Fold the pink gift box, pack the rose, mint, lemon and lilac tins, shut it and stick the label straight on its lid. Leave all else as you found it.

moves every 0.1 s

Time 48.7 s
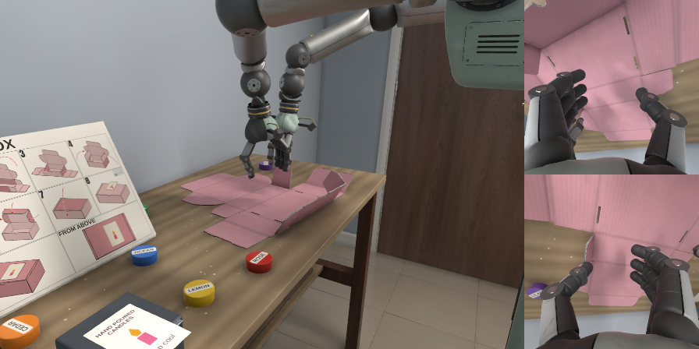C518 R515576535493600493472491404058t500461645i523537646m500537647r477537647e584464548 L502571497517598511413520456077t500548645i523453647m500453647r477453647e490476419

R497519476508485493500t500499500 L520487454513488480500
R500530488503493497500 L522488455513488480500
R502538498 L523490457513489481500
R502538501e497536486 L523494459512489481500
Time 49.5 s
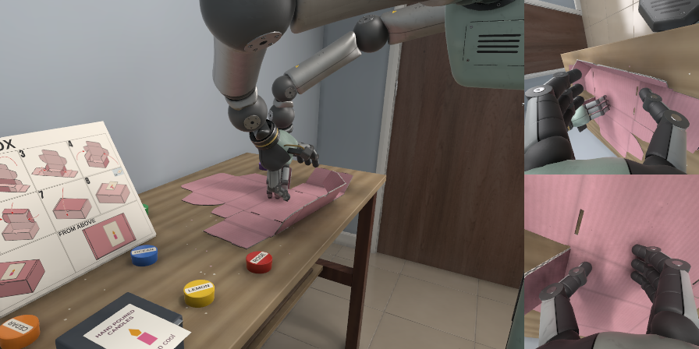C518 R513597528500600500486500401059t500461645i523537646m500537647r477537647e575481532 L520566461548571551451570448085t500552645i523449647m500449647r477449647e496482356

L513506480504495494500
L505502494
hold
hold
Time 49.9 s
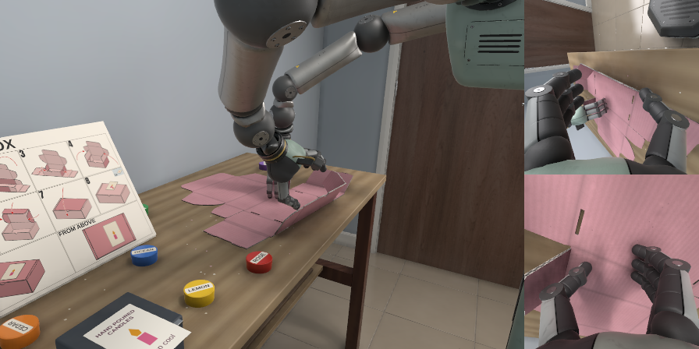C518 R513597529500600499486499401060t500461645i523537646m500538647r477538647e575481532 L523568456549567556457574449085t500552645i523449647m500449647r477449647e500482350

hold
hold
L502501500
hold
hold
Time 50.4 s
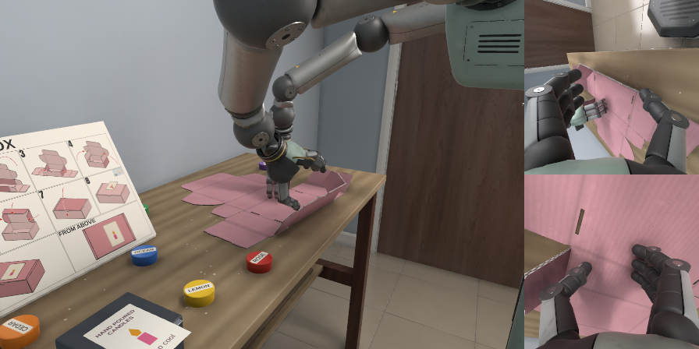C518 R513597529500600500486500401060t500461645i523538646m500538647r477538647e575481532 L523568456549567556457574449085t500552645i523449647m500449647r477449647e500482350

hold
R502501500
R502504500
R502507500
R502510500
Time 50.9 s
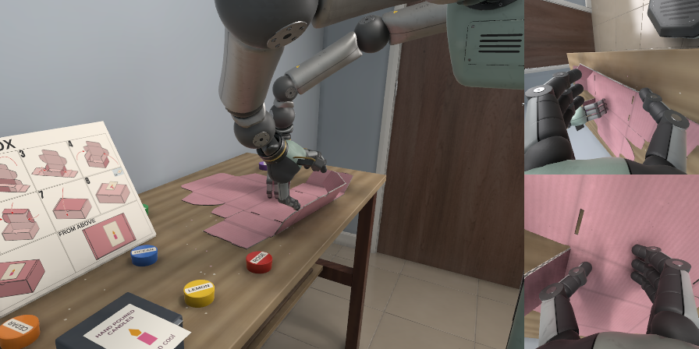C518 R513598529500600499486499401059t500461645i523537646m500538646r477537646e575481532 L524568456549567556457574449085t500552645i523449647m500449647r477449647e500482351

R502512500i500501501r500501500
R502515500m500501501
hold
R502516500i500502502
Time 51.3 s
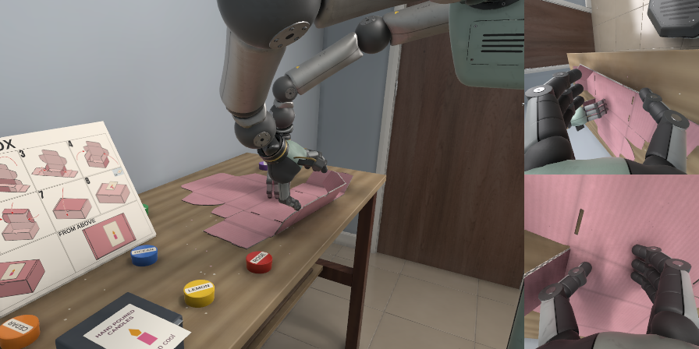C518 R513598529500600499486499401060t500460644i523537646m500538646r477537646e574482531 L524568456549567556457574449085t500552645i523449647m500449647r477449647e499482351

Rr500502501
hold
hold
R502517500 L499516504
Rt500499501 L499532506
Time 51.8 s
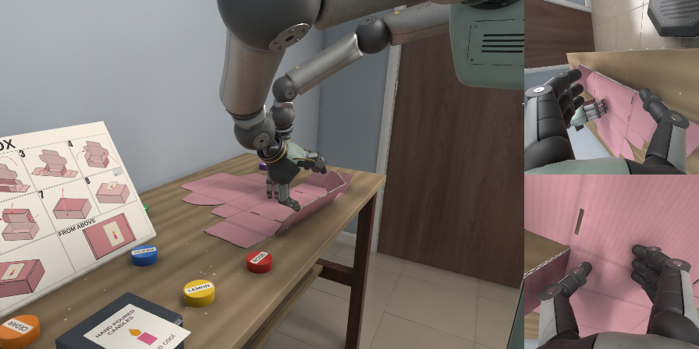C518 R513598529500600498486498401060t500461644i523537646m500538646r477538646e574482531 L524569456549567556457574449085t500552645i523449647m500449647r477449647e499484352

L497534508501500500500
Ri500503502m500501502 L494528510502499500500e497513514
L492522511502499499500
Rr500502502 L490517511502500499500
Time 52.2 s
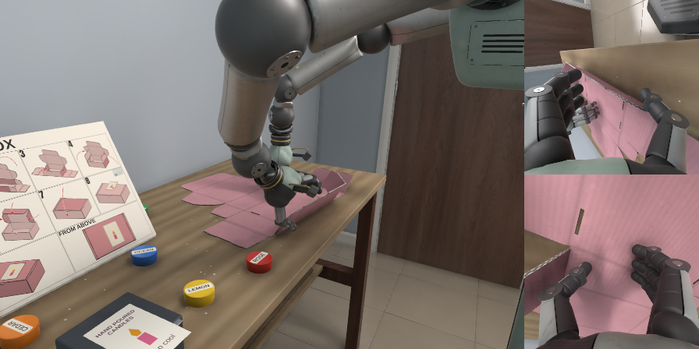C518 R513598529500600498486498401060t500461645i523537646m500538646r477538646e574482531 L522584460549565558458576451085t500552645i523449647m500449647r477449647e498490359

L486510512501501500500
Rt500499502 L483503513501502500500
R502518500 L481500514501503501500
Rr500503501 L481500515501504502500t500501500
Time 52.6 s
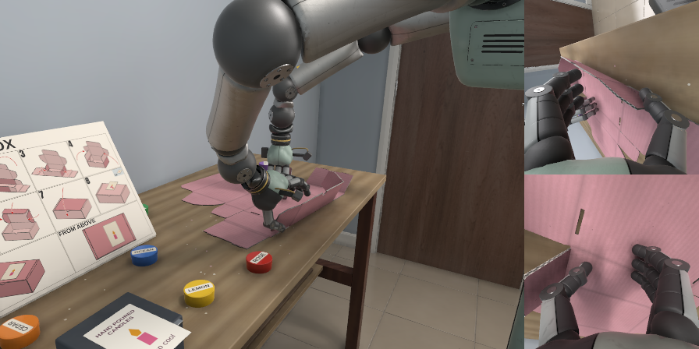C518 R513597529500600498486498401059t500461645i523538647m500538647r477538647e574482531 L516586464551564558457577453085t500552645i523449647m500449647r477449647e496493365

Rt500498501m500501501 L483500517501505502500
L485500521501506503500
Ri500503501 L490500526502508504500
Rt500497500 L495499530502509505500
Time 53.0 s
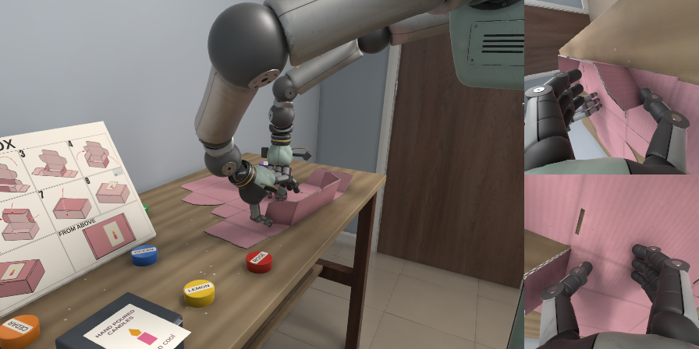C518 R513597529500600499486499401059t500461645i523538647m500538647r477538647e574482531 L509586473554565554449576460085t500552645i523449647m500449647r477449647e493494376

Rr500503500 L503500531502508505500
L510500529502507504500
R502518499i500504501 L516500526502504503500
Rm500501501 L522499523
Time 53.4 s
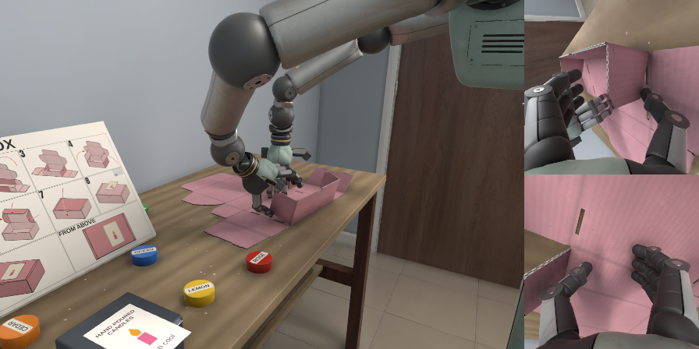C518 R513598529500600498486498401059t500461645i523538647m500538647r477538647e574482531 L513586485555566551441574468086t500553645i523449647m500449647r477449647e492496388

Rt500496501 L526499517e501504506
L528499512e501503503
L530500505
L525501500
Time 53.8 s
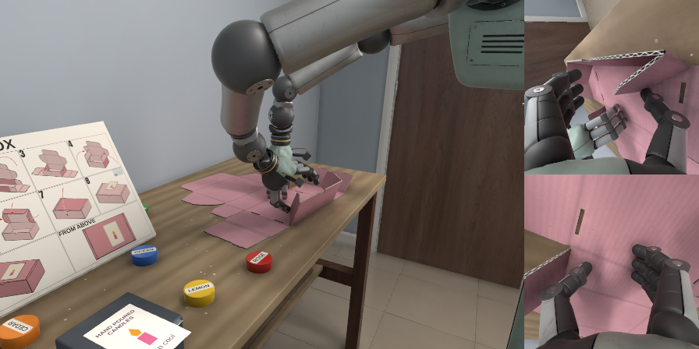C518 R513598529500600498486498401060t500461645i523538646m500538647r477538647e574482531 L525586490555566551440574468086t500554645i523449647m500449647r477449647e493498389

L504500500
Rt500496501 L481500501
L470501498500500500500t500499500
L470501492
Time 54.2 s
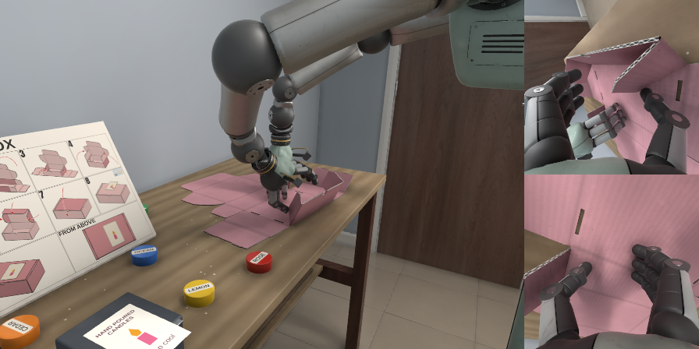C518 R513598529500600498486498401060t500461645i523538646m500538647r477538647e574482531 L521586490554566551440574468086t500553645i523449647m500449647r477449647e493497389

Rt500495501 L474500485499499500500
L480498479497498500500t500498500i500501500m500502500r500501500
L491495473495496499500t500495500i500504500m500505500r500505500
L502491469494494497500t500495500
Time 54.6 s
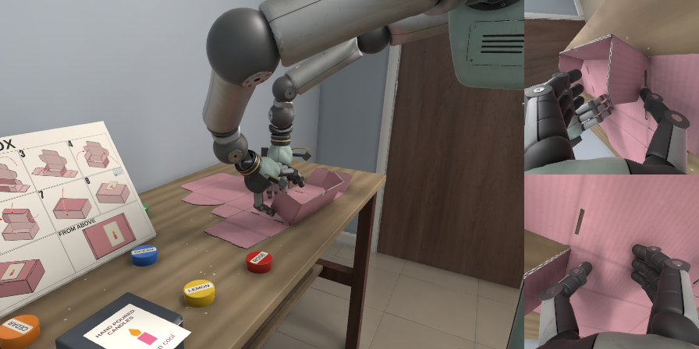C518 R513598529500600498486498401060t500461645i523538646m500538647r477538646e574482531 L512584481553568551442573463083t500552645i523450647m500451647r477450647e492494382

L516490468493493496500i500504500m500505500
L526489470493493496500t500497500i500504500m500504500r500505500
Ri500505501 L532490481496496497500i500504500e505492475
Rt500495501 L534493494t500498500i500504500
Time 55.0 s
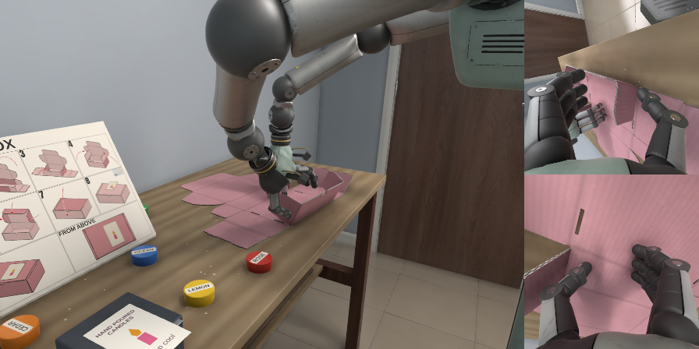C518 R513598529500600499486499401060t500461645i523538646m500538646r477538646e574482531 L522580468552570550449572452074t500548645i523455647m500456647r477456647e494490368

Rm500501501 L525498511t500497500
R502517500i500505502 L513502522t500498500i500501500m500502500r500501500
L500500522t500491500i500504500m500506500r500505500
R502518500 L491496516t500499500i500501500m500501500r500501500
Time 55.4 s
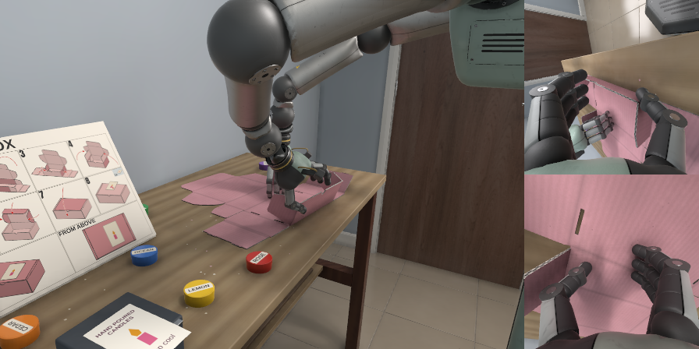C518 R513598529500600499486499401060t500461645i523538646m500538646r477538646e574482531 L530579473552569549450572452072t500547645i523457647m500457647r477457647e494493372

L487493513t500495500i500503500m500502500r500502500
Rt500494502i500506502 L486493509t500501500i500499500m500497500r500498500
L487495494
L485498479t500499500i500502500m500502500r500502500
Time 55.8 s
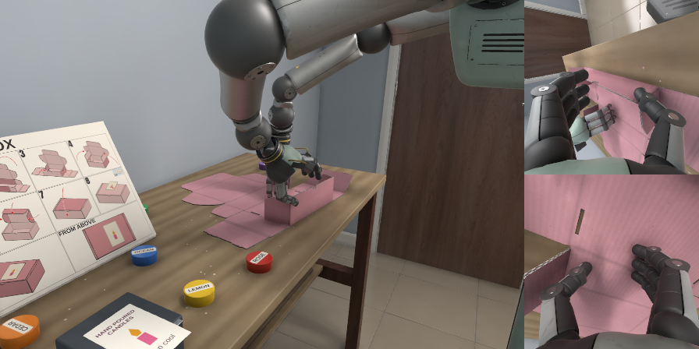C518 R513597529500600499486499401060t500461645i523538647m500538647r477538647e574482530 L524576476552569549450572452068t500544645i523458647m500458647r477458647e493491374

Rt500494501 L478501476500500502500t500495500i500506500m500507500r500506500
L470502483501500504500t500491500i500509500m500510500r500510500
R502518500 L462504493501500506500t500489500i500510500m500506500r500510500
Rt500494500 L456506499501500507500t500495500i500505500m500505500r500505500
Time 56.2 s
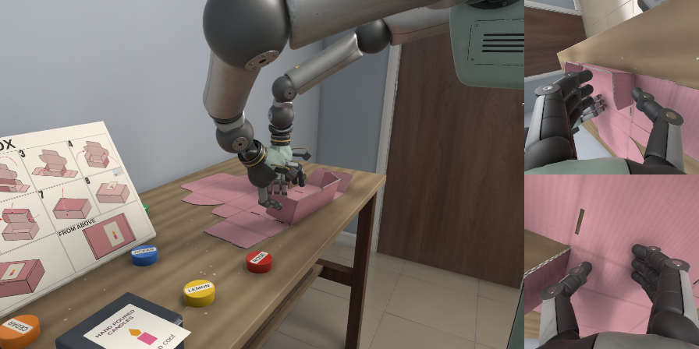C518 R513597529500600499486499401059t500461645i523537647m500538647r477538647e574482530 L513577468549571550447570453057t500539645i523464647m500465647r477464647e493488368

L453507501502499508500t500495500i500504500m500504500r500504500e496494506
Rt500493500i500507501 L451506499502499508500t500497499
Rr500503501 L453505495499497506500t500489498i500506499m500506499r500506499
L453505492497494504500t500498500i500501500m500502500r500501500
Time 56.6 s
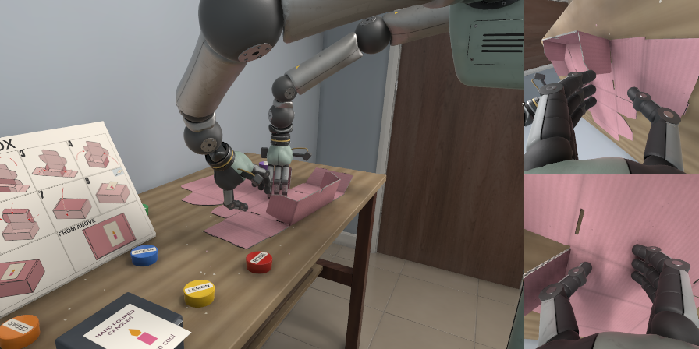C518 R513598529500600498486498401060t500461645i523537646m500538647r477538646e574482531 L490580467539575553440564453045t500532645i523470647m500469647r477470647e492486371

L453505489497492503500t500494499i500504499m500504499r500504499
L455505488497492503500t500502501i500499500m500499500r500499500
L463510491497493503500
L473516495498495502500
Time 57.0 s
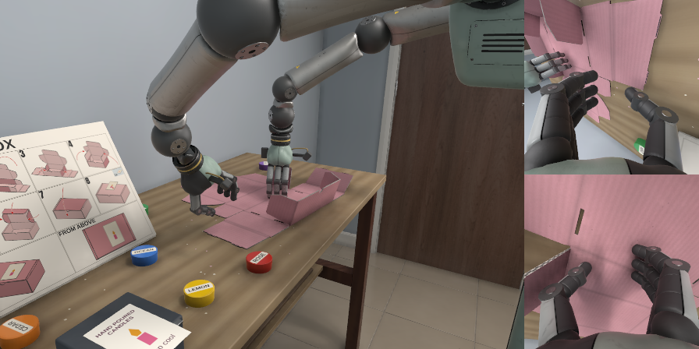C518 R513598529500600498486498401060t500460645i523537646m500538646r477538647e574482531 L471582462530579553443560444041t500530645i523471646m500471646r477472646e491485373

Rm500502501 L487522500498497501500
Ri500508502 L497525503r500499500
L501522503t500501500
L501516501
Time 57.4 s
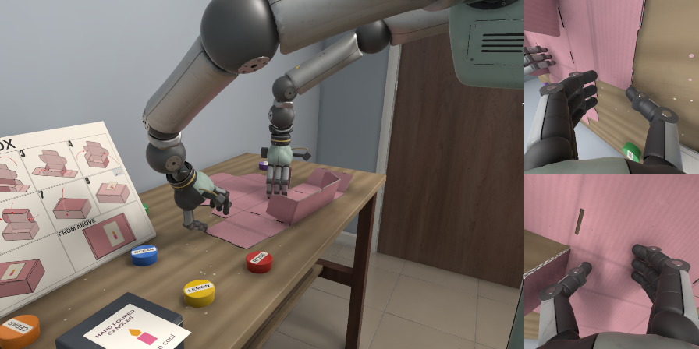C518 R513598529500600498486498401060t500460645i523538646m500538646r477538647e574482531 L468592462528580553444558442043t500531645i523471646m500470646r477471646e491490379

L500507501
Rt500493502
hold
hold
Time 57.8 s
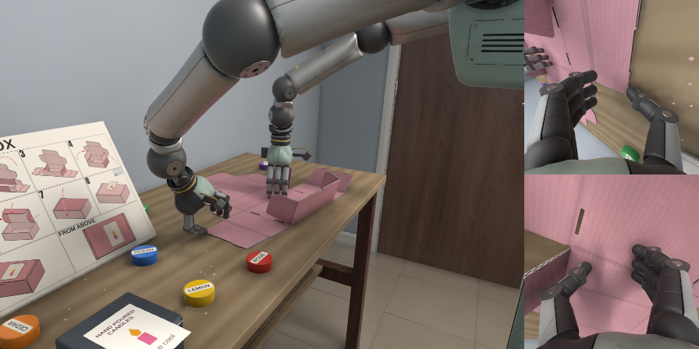C518 R513598529500600498486499401060t500461645i523538647m500538647r477538647e574482531 L468594461528580553443558442043t500531645i523471646m500470646r477470646e492491379

Rt500493501i500508501
hold
Rr500503501 L499501502
L498501503
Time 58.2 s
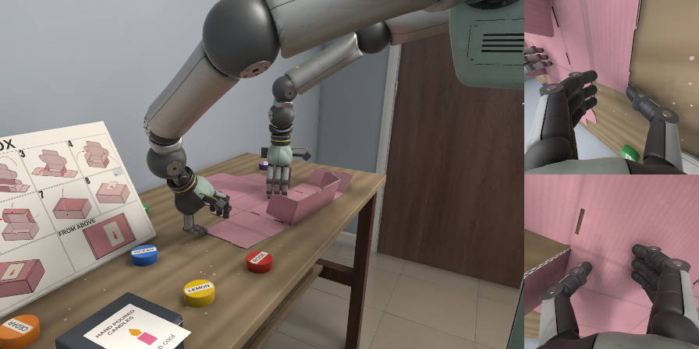C518 R513597529500600499486499401060t500461645i523538646m500538647r477538647e574482531 L468594462528580553443558442043t500531645i523471646m500470646r477470646e492491379

hold
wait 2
Ri500509502 L499502501
L499504501
L500506501
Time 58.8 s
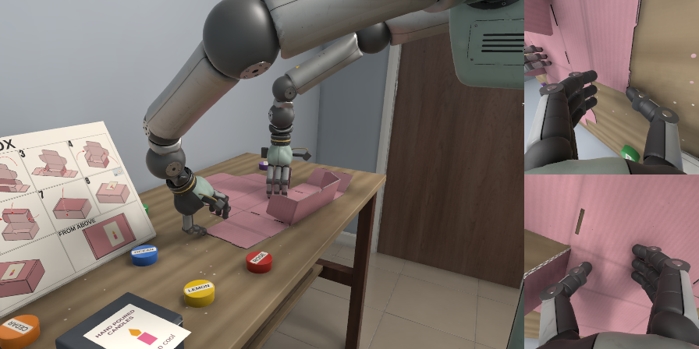C518 R513597529500600499486499401060t500461645i523538647m500538647r477538647e574482531 L467594462528580553443558442042t500530645i523471646m500470646r477470646e492491380

Ri500509501 L500500501
Rt500493500
hold
hold
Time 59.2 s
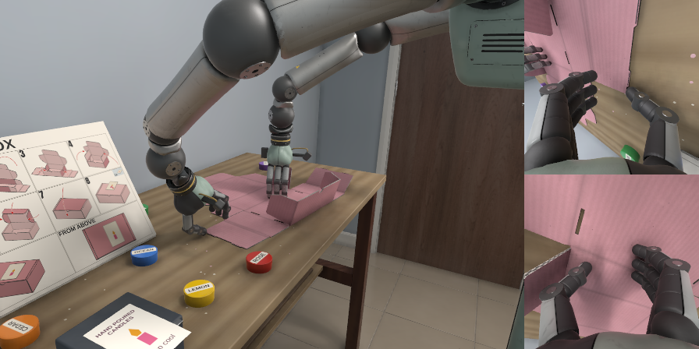C518 R513598529500600499486499401060t500461645i523538646m500538647r477538647e574482531 L467594462528580553443558442043t500531645i523471646m500470646r477470646e492491380

hold
Lt500501500
Rt500494501 L502500503
L506500508
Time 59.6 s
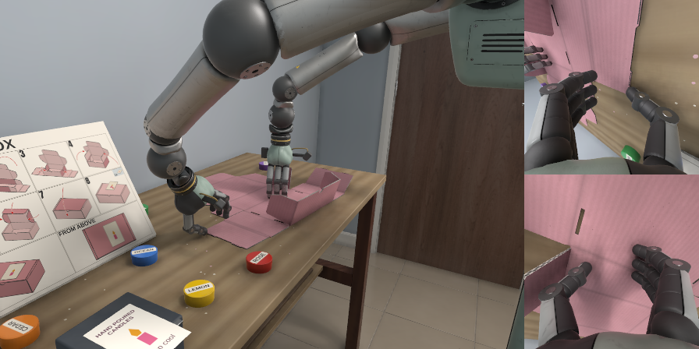C518 R513598529500600498486498401060t500461644i523538646m500538647r477538647e574482531 L468594463528580553444558442043t500531645i523471646m500470646r477470646e492491380

Rr500502500 L509500512
L508500511
L506501510501500500500
Rm500501501 L505502508t500496500
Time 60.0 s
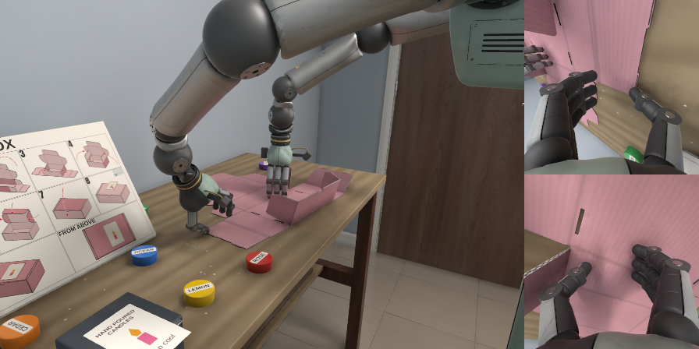C518 R513598529500600498486498401060t500460645i523538646m500538646r477538646e574482531 L470593464526581552443557440048t500536645i523471646m500470646r477470646e492491380

Lt500495500
L505503508t500493500
L505502509t500492500
Ri500510502r500502501 L506500510500501500500t500491500
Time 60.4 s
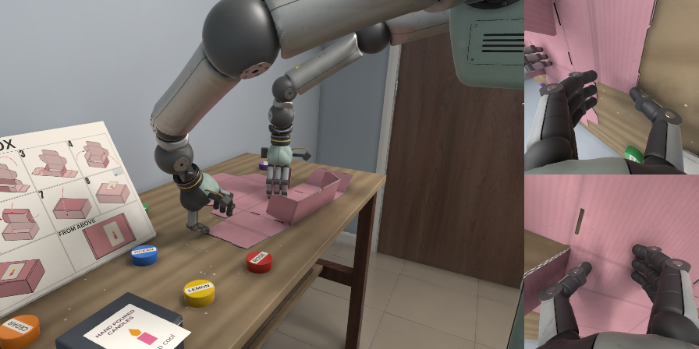C518 R513598529500600498486499401060t500460645i523538646m500538646r477538646e574482531 L470593465526582552443556440049t500537645i523471646m500470646r477470646e492491380

L506499510499501501500
L506496510498501502500t500488499
L507494511496501503500t500486498
L507491512495501504500t500484498
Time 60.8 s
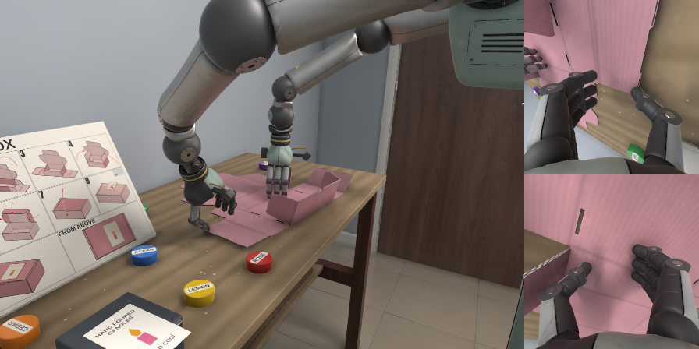C518 R513598529500600498486498401060t500460645i523538646m500538646r477538646e574482531 L470592465522586546440549437051t500539646i523471646m500470646r477470646e491489380

Rt500495502 L508490512495501504500t500483497
L508490513494501505500t500481497
L509490514493501506500t500480496
Rr500502501 L510490515492501506500t500480496
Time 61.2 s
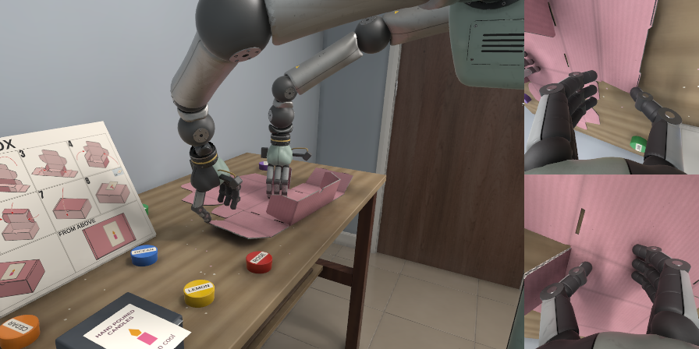C518 R513597529500600499486499401060t500461645i523538646m500538647r477538647e574482531 L472587467512593534436533431049t500537646i523471646m500470646r477470646e489486382

L510491515492501506500t500479496
L511491516492501507500t500479496
L512492516491500507500t500479496
Rt500494500 L512493516491500507500t500480496
